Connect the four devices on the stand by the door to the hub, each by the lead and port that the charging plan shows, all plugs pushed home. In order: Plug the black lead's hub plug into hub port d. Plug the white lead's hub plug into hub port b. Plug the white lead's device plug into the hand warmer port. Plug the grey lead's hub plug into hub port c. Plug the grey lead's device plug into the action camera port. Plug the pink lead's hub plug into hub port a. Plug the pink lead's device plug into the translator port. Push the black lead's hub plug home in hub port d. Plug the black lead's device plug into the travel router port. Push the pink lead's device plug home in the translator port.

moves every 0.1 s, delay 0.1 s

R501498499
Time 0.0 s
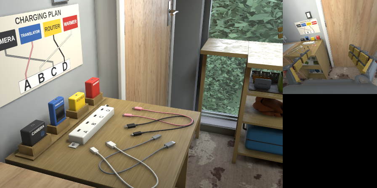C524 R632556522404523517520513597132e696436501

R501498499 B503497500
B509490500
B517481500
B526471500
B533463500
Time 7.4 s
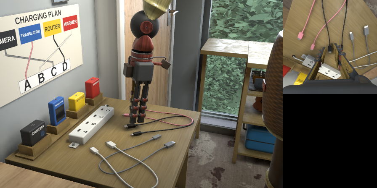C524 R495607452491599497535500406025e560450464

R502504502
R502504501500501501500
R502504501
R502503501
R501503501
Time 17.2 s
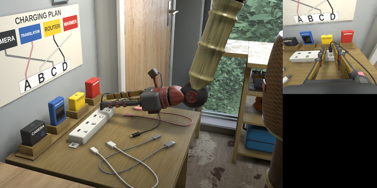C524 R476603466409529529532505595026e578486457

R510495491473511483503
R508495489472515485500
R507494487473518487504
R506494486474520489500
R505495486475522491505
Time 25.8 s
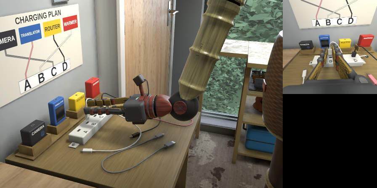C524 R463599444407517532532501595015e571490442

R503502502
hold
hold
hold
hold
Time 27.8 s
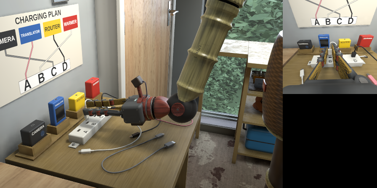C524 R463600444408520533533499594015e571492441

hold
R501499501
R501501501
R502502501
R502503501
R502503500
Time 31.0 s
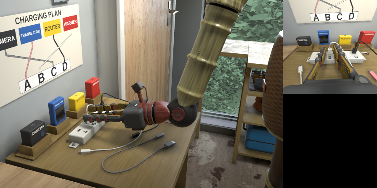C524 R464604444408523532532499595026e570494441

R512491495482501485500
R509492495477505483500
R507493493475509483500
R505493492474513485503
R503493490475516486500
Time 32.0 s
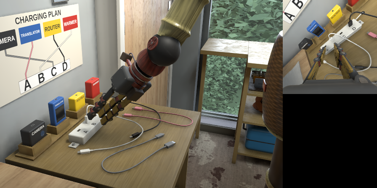C524 R470599435437575520569542558032e570461445

R499497488481526493500
R499498489482527494500
R500499489484527494500
R500500489485527494503
R499500489485528495500
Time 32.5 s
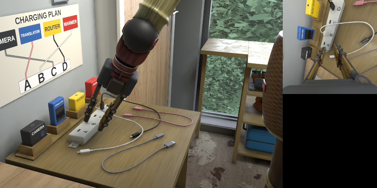C524 R468599428458589516590543497032e562457442

R499501489485529495500
R499501489486529495500
R500502490487529495500
R500503490488529495500
R500504490488529495500
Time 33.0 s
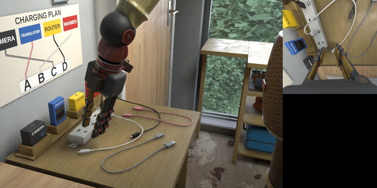C524 R467600422474596511576527441035e558461442

R500505490489529495500
R501506492489529495500
R501507494490528495500
R501507496492525495500
R501508498494519496500
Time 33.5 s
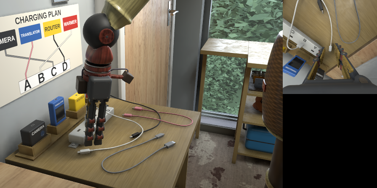C524 R466604417487599502534506406035e553468443

R501506499496511498500
R502503500
R501499500499501500500
R502498501
hold
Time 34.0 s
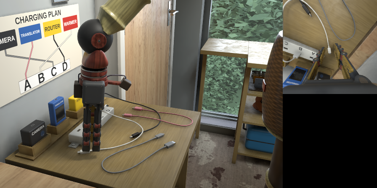C524 R467608416491600498516500401035e551472444

hold
hold
R500499502500496501488
R499501503500493502500
R499504503500493502500
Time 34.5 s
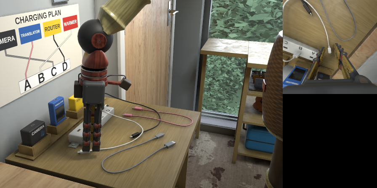C524 R466608416491600498518500402035e551472444

R500505502501495501500
R500506502
R501506501500499500500
R502504501
R501501501
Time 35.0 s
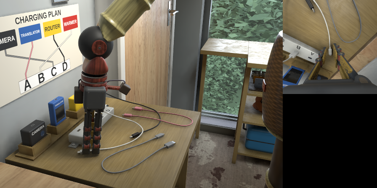C524 R466612417490599498526500403023e551475444

R501499501
hold
R502498500500500500477
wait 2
R501498501
hold
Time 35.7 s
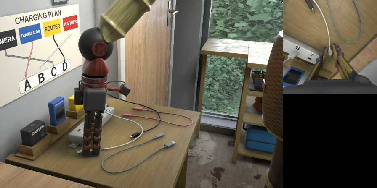C524 R466613417490599498526500403018e550476444

R501498501
hold
hold
hold
hold
R501487501503492503500
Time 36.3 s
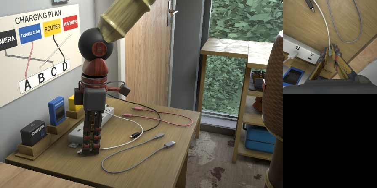C524 R466613417490599498526500403012e550476444

R501476502506484505500
R501466506509477506500
R502465511512472506500
R500465518514470506500
R499467524515469506500
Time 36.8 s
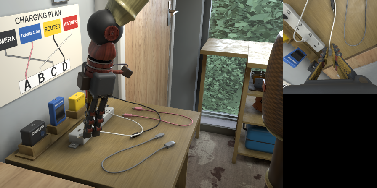C524 R466601419481598505555515418012e555464443

R498471529515469505500
R498474532516470505500
R498479535516471505500
R498481536517470505500
R499484536518470505500
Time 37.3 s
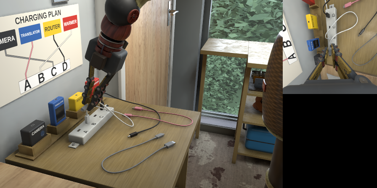C524 R464586436463592516588540473012e562450448

R499486536518471505500
R498487537518473506500
R497488537518474506500
R498490537518476506500
R498491536518477507500
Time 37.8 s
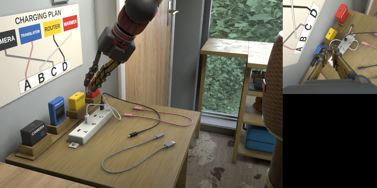C524 R462581453447582521584547529012e568444457

R498493537519479509500
R498493538520481510500
R498495538522482512500
R498496538524483514500
R498498538526485516500
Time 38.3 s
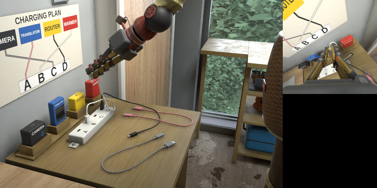C524 R461578473427565523557538573012e579452467

R497499537527488518500
R498503535527493519500
R499507533526497520500
R500510525521500518500
R501512516514501514500
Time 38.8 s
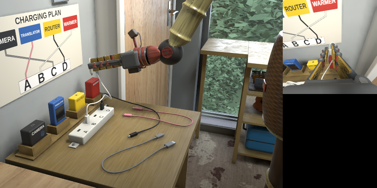C524 R459580493407522531533506594012e579473474

R502507508507501508500
R502503504503501503500
hold
hold
hold
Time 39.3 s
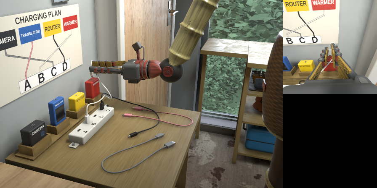C524 R459584496406510533533500594012e576485475

hold
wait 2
R502499500500499500500
R502501499501498500500
R502502499502498499500
R502503500
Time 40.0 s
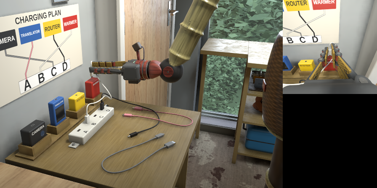C524 R459584496406510532532499595012e576485475

R501503500
R501503500
R502503500499500499500
R503504501
R502505501499500498500
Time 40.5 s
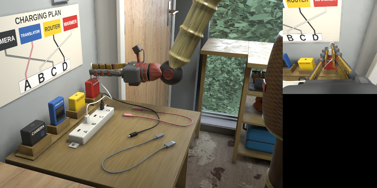C524 R459586496406511531531498595012e575487475

R502507501
R503509500
R503510500
R503512500
R503512500
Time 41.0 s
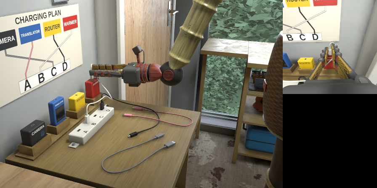C524 R459587496406510532532498595012e574488475

R503511500
R502498501500500498500
hold
R501498501499500499500
hold
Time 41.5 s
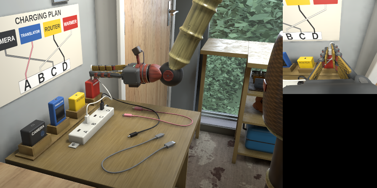C524 R459588496406511532532498595012e574488475

hold
hold
hold
R503499500500500499511
hold
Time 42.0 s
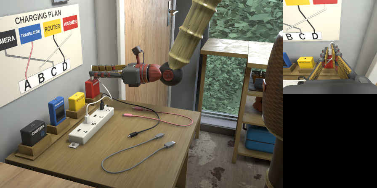C524 R459588496406511532532498595012e575488475

hold
hold
hold
hold
hold
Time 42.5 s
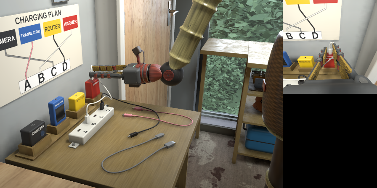C524 R459588495406512532532498595023e575487475

hold
R505496500497499498500
R512493497493499495500
R518490494486501491500
R519492491477504486500
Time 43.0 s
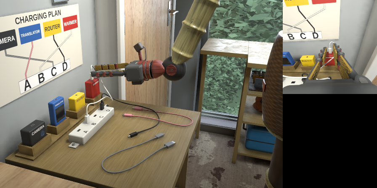C524 R463587494407519530531503595023e577483475

R519494489470508484500
R518497487468512485500
R517499485468516487503
R515500484469519488500
R515500484470521490504
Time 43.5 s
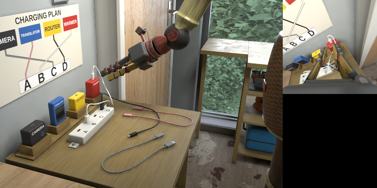C524 R472586488422556527554541573023e584461473

R515500483471523492500
R515501483473526493500
R514502483475528494500
R514502483476529495503
R514502483477530496500
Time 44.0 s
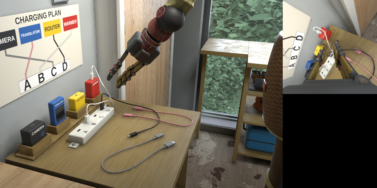C524 R479587478442578525581556515028e582449470

R514502483479531497500
R514503482480532498500
R514503482481533498503
R514503483482534498500
R514503482484534499500
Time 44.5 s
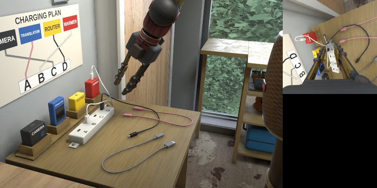C524 R486589469459588523572546448033e576442465

R515503482485535500500
R515503482486535500503
R514502482486535500500
R513503483487535500500
R513503483489535501500
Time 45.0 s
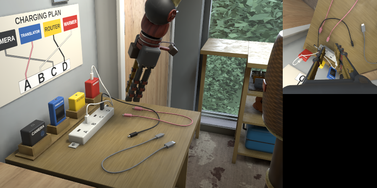C524 R493591459473594521521527406036e574441460

R514503482490536501500
R514503482490536501500
R514503482490536501503
R514503483491536501500
R513502483492536500500
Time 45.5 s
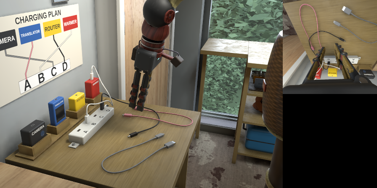C524 R500593449485597518455509411036e574443456

R514503482493536500500
R514504482494536501503
R514504483495536501500
R514504483495537500500
R514504482495537500500
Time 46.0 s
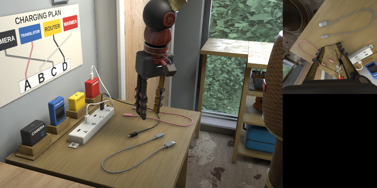C524 R507596439494599514409501459039e574446452

R513504482496537500500
R513504483497537500500
R514505483498537500500
R514506483498537500500
R513508484499537499500
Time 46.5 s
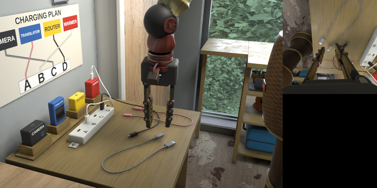C524 R513599430502599511402500521039e574448447

R513509485499536499500
R511510487500532499500
R508510492500525500500
R505509496500516500500
R503504499
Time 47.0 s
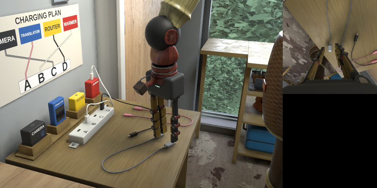C524 R518606423509599507434501575039e572453444

R501501501
R501499501499500500500
hold
hold
hold
R499504500501500501486
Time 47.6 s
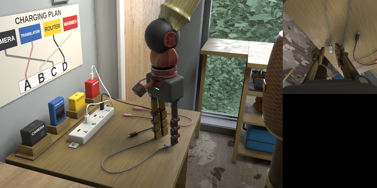C524 R518607422510599506437502577039e572454444

R497510500501500502500
R498512500
R500508501
R502505501
R502502501
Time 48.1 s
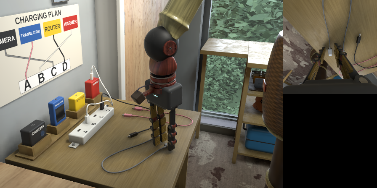C524 R517612422508599507437500577029e570458443

hold
R501499501
R501499501500500500475
hold
hold
hold
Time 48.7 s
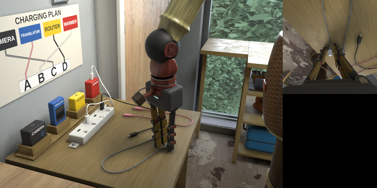C524 R517613422508599507437500577025e570459443

hold
hold
hold
hold
hold
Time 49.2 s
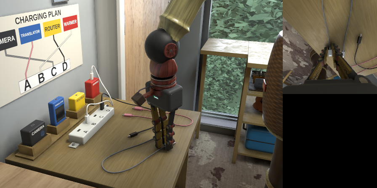C524 R517613422508599507437500577015e570459443

hold
R501493500499489500500
R501487500499477501500
R500482501499467501500
R500481502500461500500
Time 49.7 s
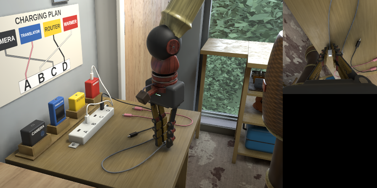C524 R517610422506600507421500561015e571457443

R498481502500457500500
R497481503500456501500
R496482505501456501500
R494483507503457501500
R492484508504457500500
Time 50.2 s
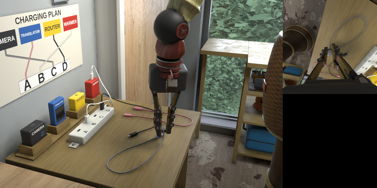C524 R515601424497600509401499485015e576448444

R490485508504456500500
R489488509505456501500
R488489510506457502500
R488489511507457502500
R487490511508457501500
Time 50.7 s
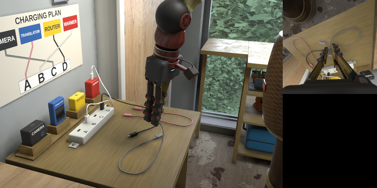C524 R509595428487598512443503418015e578443446

R487492511509457501500
R487494512510457502500
R487495512512458503500
R487494511513458503500
R487495511515459503500
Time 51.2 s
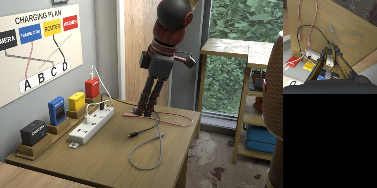C524 R502592434475596514512517402015e578441448

R486495511516459503500
R486496511517460504500
R486496512518461504500
R487497512520462505500
R486497511522462505500
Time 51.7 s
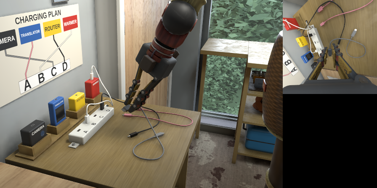C524 R493591440457589516576545453015e579442450

R487498511524464506500
R486498511526465507500
R486498511528467508500
R487499511529469509500
R487500511531471510500
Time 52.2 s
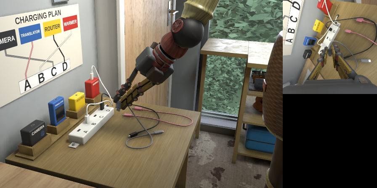C524 R485591446436574520576556533015e584450452

R487501511533473511500
R487502510535477513500
R488504510536481515500
R490506509537487517500
R492507508535492519500
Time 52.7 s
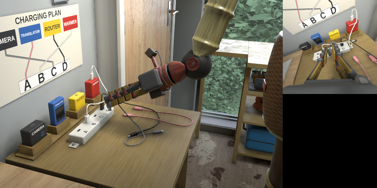C524 R477593451414544526540526588015e581466451

R496508506528498518500
R499509504519501516500
R500508504509502510500
R499507504503501504500
R499502503
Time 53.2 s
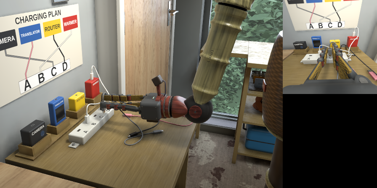C524 R474598453406510533534500594015e575492445

hold
hold
hold
R497500503
R492501504
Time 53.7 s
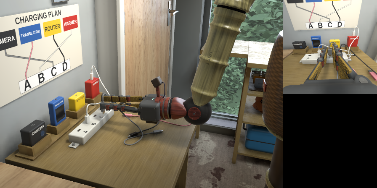C524 R474599454406510533534500594015e575494445

R490500505
R490498504
R492498504
R494498503
R496498503
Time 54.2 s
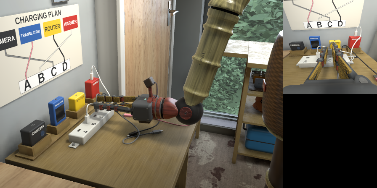C524 R468600456406510534534500594015e572496447

R498497502
R499498501
hold
R501498501
hold
hold
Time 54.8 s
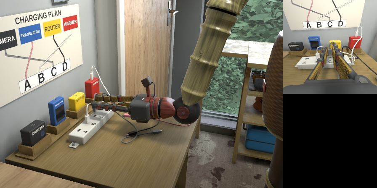C524 R467600456406510534534500594015e572496448

hold
R501499500
R501501499502499499500
R501502499
R501503500501499499500
R501503501
R501503501
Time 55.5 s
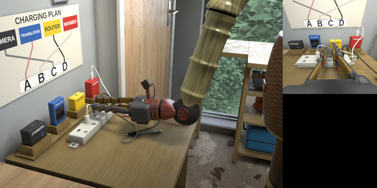C524 R467601456406511533533498594015e571497448

R502503500500500499500
R502504500
R502506500499500498500
R503507501
R503509501499499498500
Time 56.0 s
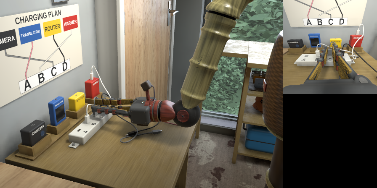C524 R467603456406511533533497594015e571499448

R503510501
R503511501
R503510500
R502498500500500499500
hold
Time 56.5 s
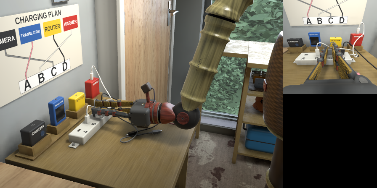C524 R467605456406510533533497594015e570501448

R502498501
hold
hold
hold
R503498500499500499511
hold
